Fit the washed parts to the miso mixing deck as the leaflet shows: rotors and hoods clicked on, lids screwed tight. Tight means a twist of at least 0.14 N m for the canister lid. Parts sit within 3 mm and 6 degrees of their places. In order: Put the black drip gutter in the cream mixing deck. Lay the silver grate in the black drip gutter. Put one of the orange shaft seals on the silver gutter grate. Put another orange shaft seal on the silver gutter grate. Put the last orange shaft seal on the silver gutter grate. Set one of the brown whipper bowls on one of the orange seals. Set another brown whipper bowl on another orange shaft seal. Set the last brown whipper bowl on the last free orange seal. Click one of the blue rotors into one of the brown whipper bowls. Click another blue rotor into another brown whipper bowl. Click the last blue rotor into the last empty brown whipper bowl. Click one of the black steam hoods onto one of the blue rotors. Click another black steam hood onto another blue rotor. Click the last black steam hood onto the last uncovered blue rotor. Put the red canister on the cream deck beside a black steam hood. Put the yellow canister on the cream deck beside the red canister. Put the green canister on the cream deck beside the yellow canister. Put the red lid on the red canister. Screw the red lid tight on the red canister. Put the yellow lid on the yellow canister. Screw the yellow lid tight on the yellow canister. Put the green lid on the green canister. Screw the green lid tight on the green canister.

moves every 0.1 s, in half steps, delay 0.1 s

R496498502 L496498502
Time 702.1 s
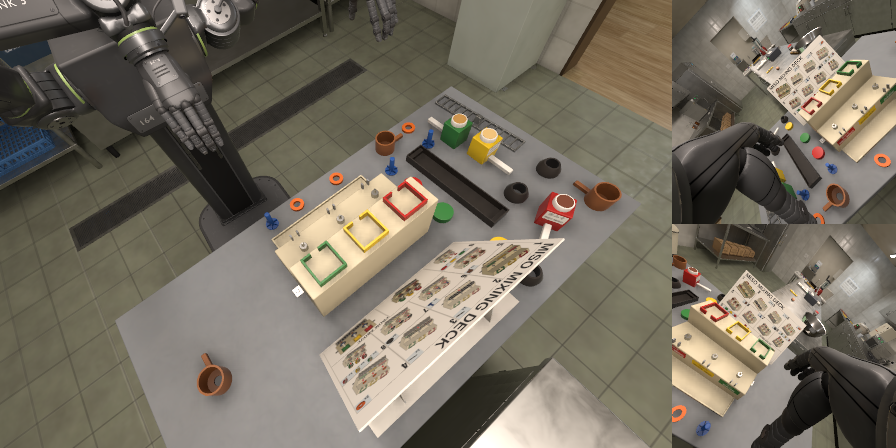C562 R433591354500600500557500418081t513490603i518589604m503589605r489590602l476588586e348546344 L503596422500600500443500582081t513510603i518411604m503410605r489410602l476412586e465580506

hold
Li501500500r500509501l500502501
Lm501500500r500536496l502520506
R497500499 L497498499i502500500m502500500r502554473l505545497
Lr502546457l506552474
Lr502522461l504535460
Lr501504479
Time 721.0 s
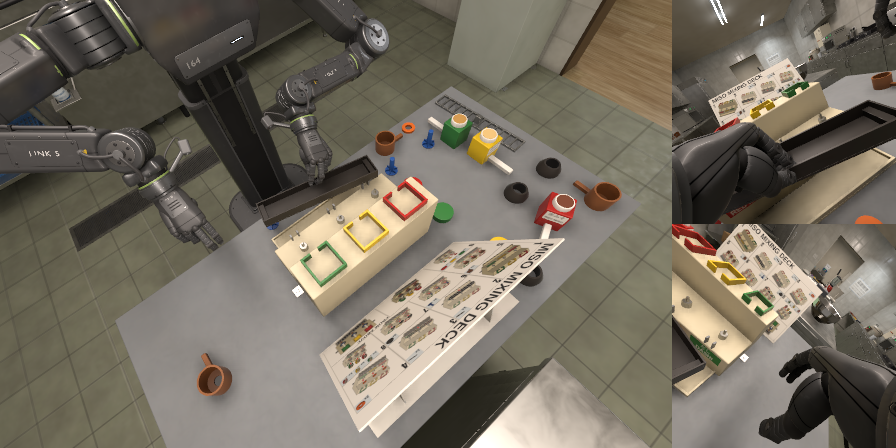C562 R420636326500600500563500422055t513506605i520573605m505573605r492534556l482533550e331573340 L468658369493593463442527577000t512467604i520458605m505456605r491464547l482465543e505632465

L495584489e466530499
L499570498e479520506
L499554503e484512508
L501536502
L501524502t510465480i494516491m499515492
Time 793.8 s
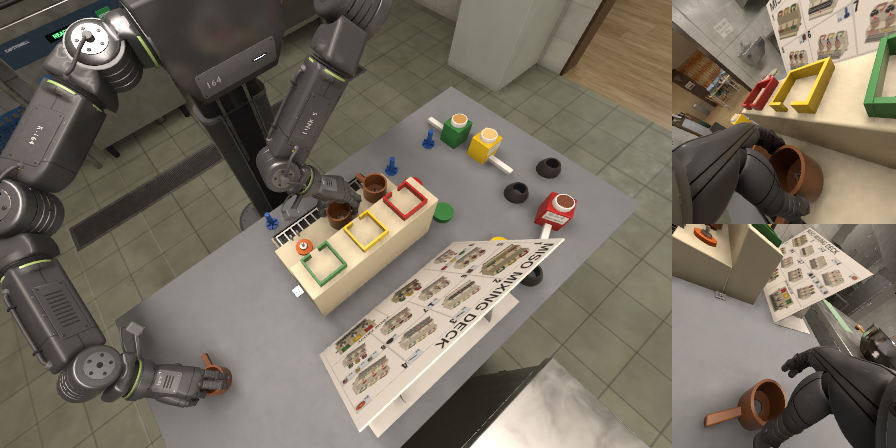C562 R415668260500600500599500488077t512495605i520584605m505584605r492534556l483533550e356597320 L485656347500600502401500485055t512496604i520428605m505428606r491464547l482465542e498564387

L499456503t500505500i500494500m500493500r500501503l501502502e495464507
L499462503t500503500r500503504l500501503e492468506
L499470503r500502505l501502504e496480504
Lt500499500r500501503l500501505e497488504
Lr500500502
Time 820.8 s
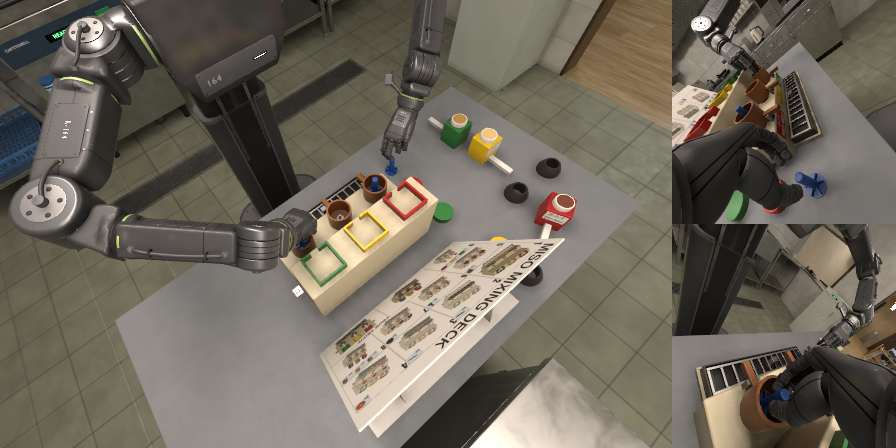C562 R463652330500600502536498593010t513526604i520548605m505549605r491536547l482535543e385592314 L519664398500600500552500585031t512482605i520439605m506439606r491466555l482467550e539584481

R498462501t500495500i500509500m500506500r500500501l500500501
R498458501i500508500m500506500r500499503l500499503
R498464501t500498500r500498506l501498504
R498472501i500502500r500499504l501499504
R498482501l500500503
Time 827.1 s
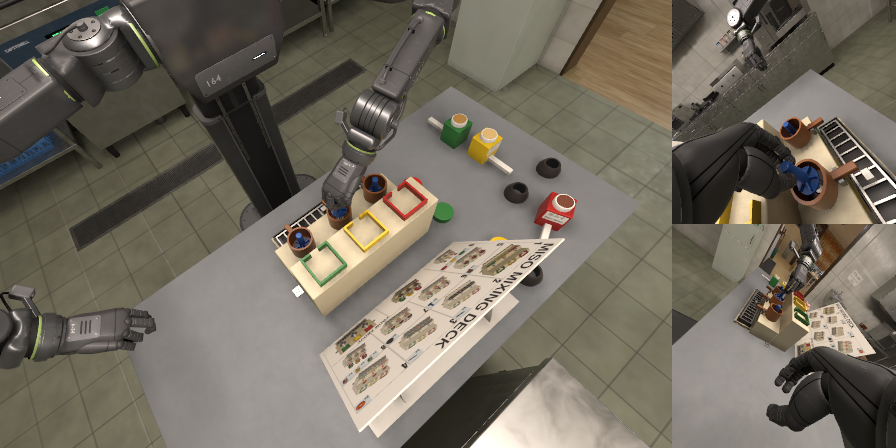C562 R396636278500600500595500532022t513522604i520557605m506556605r491534555l482533550e336581330 L485644346496600501566502575005t511469604i521449606m505453605r492464547l482465542e537580425

L500514504
L501514502
L501514502
L499514503
L499514503t503490497i497509496m500503499
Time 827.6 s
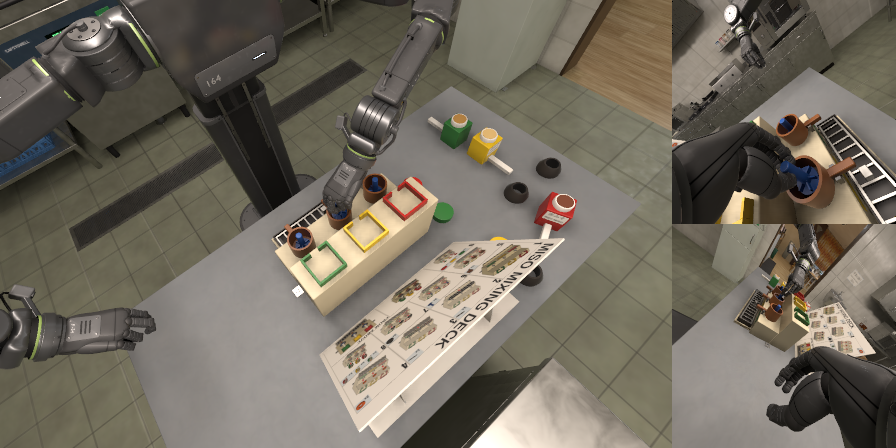C562 R396636278500600500595500532022t513522604i520557605m506556605r491534555l482533550e335581330 L485647347496600501566502575005t511469604i521450606m505453605r492464547l482465542e537582425

L499514503
L502514504
L502514504
L502514504i499509497m501501500
L501498502
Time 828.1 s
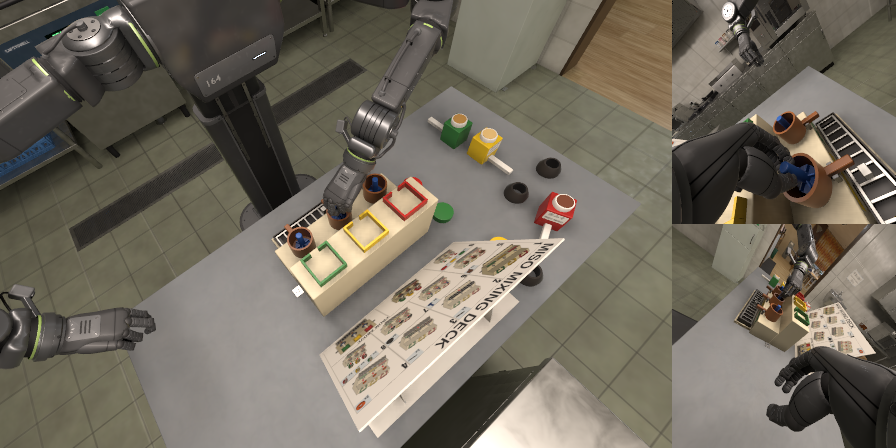C562 R396636279500600500595500532022t513522604i520557605m506556605r491534555l482533550e335581330 L485649347496600500566502575005t512469604i519450605m505455605r492464547l482465542e537583425

L501498502
hold
hold
hold
hold
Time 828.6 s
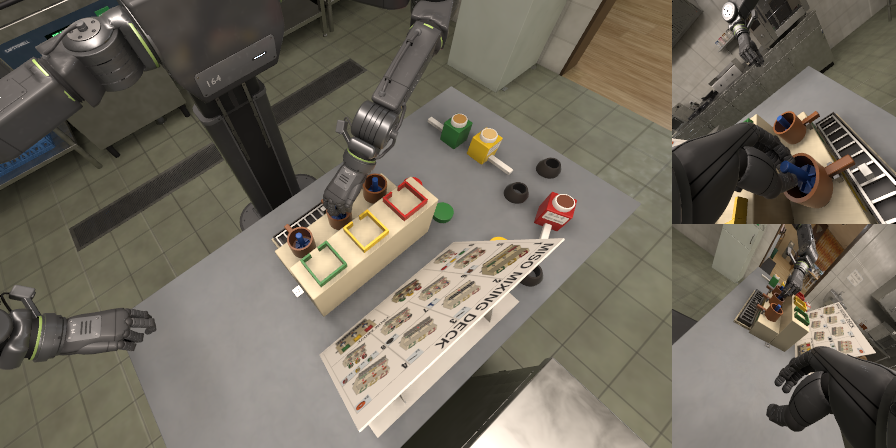C562 R396636278500600500595500532022t513522604i520557605m506556605r491534555l482533550e336581330 L485649346496600501566502575005t512469604i520449605m506454605r492464547l482465542e537583425

hold
L502502504
hold
L500504504
hold
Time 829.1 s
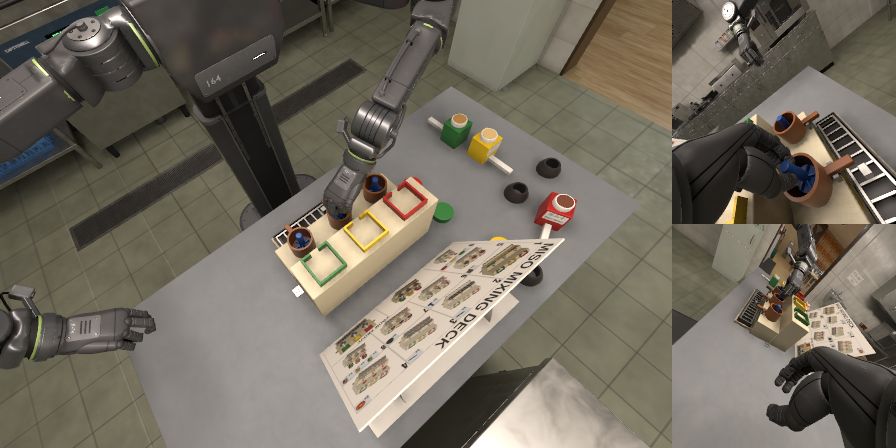C562 R396636278500600500595500532022t513522604i520557605m506556605r491534555l482533550e336581330 L485649347496600501566502575005t512469604i520449605m506454605r492464547l482465542e537583425

hold
L502506504
hold
L499502503
hold
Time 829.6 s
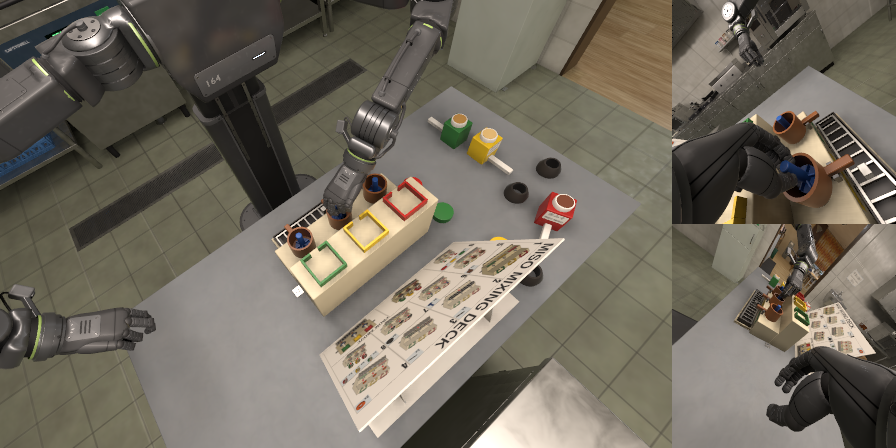C562 R396636278500600500595500532022t513522604i520557605m506556605r491534555l482533550e336581330 L485649347496600500566502575005t512469604i520449605m506454605r492464547l482465542e537583425

L500500504
L503498505t504490496
L504500507
L502500504
L500496500
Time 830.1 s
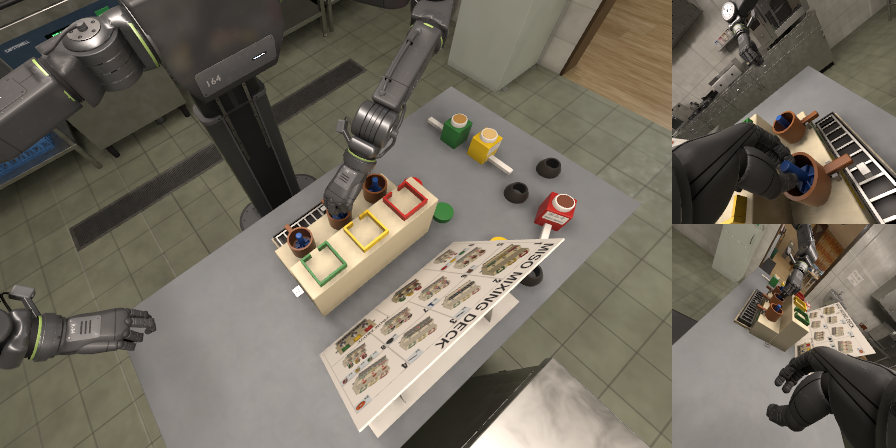C562 R396636278500600500595500532022t513522604i520557605m506556605r491534555l482533550e336581330 L485649347496600501566502575005t513469604i520449605m506454605r492464547l482465542e537583425

L501498502
L500500504
L500504504t501490497
L500506504
L499508503
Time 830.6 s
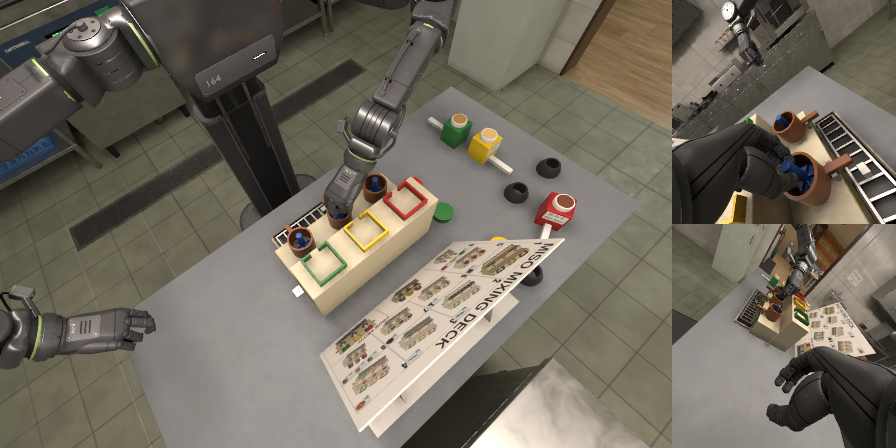C562 R396636278500600500595500532022t513522604i520557605m506556605r491534555l482533550e335581330 L485649347496600501566502575005t513469604i520449605m506455605r492464547l482465542e537584425

L499508503
L499508503
L500508504
L500508504
L500508504
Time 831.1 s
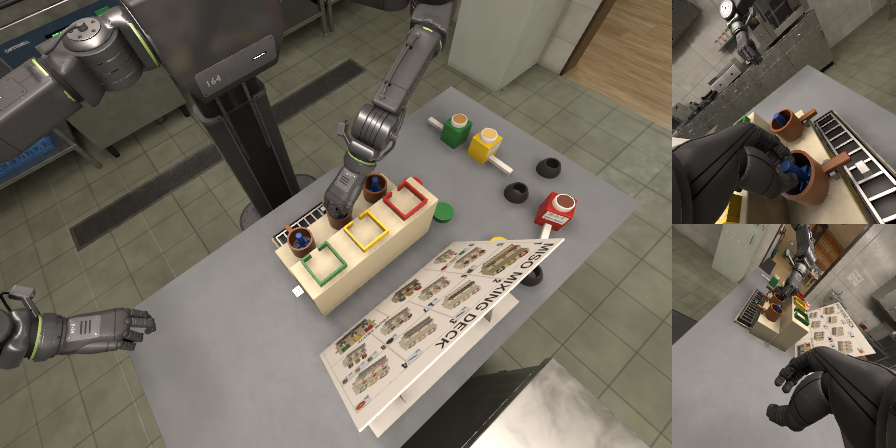C562 R396636278500600500595500532022t513522604i520557605m506556605r491534555l482533550e335581330 L485651347496600501566502575005t513469604i520449605m506455605r492464547l482465542e537585425

L499506503
L499506503
L499508503
L499508503
L499508503
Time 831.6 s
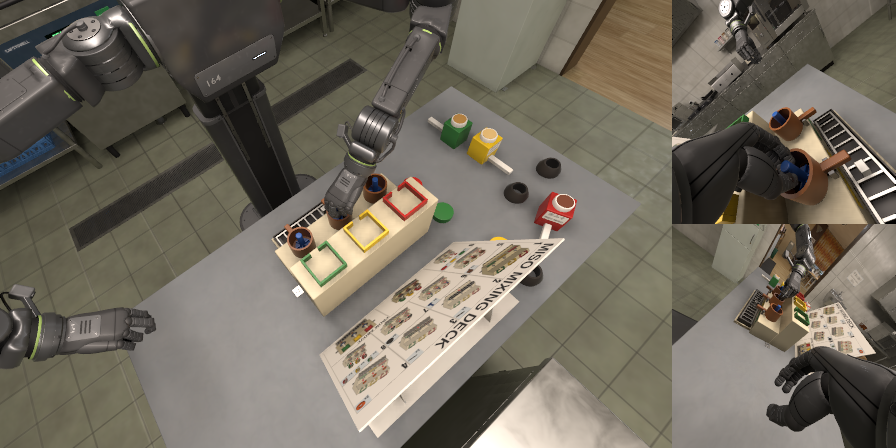C562 R396636278500600500595500532022t513522604i520557605m506556605r491534555l482533550e336581330 L485652347496600500566502575005t513470604i520449605m506455605r492464547l482465542e537585425

L500508504
hold
L500506504
hold
L500504504
L501500502
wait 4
L499500503t501494498i499505498
L499498503t500499500i500501500
Lt500501500i500499500m500499500
Lt500502500i500498500m500498500
Lt500502500i500498500m500497500
